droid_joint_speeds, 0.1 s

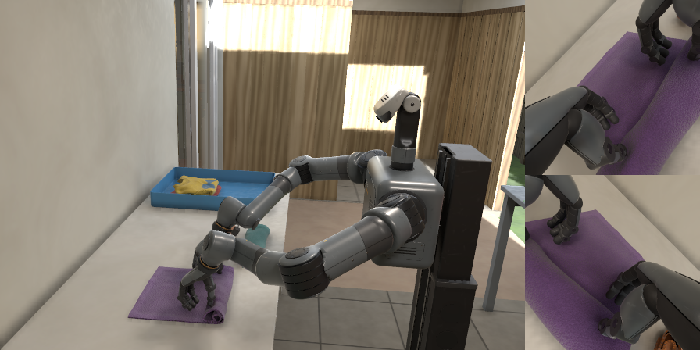R joints 64 48 -78 99 54 -57 57, 608 -61 838, -18 0 -98, 94 29 -18, 32, tips 17 22 124, 26 71 125, 6 71 124, -15 71 121. L joints 62 56 -77 103 55 -56 57, 599 110 836, -20 0 -98, -95 25 19, 33, tips 17 -22 123, 26 -71 124, 6 -71 124, -15 -71 121. Torso joints 629. Base. Camera 312 1264 1605, 10 -95 -30, -99 -11 3

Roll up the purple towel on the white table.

[0.17, 0.19, -0.16, 0.31, -0.13, 0.08, 0.20, 0.63, 0.000, -0.023, 0.002, -0.005, 0.020, 0.000, 0.000, 0.019, 0.000, 0.005, 0.020, 0.000, -0.07, 0.23, 0.04, 0.41, -0.43, -0.04, 0.40, 0.64, -0.003, 0.009, -0.002, -0.004, -0.020, 0.000, 0.000, -0.019, 0.000, 0.005, -0.020, 0.000, 0.005, 0.000, 0.000, 0.00]
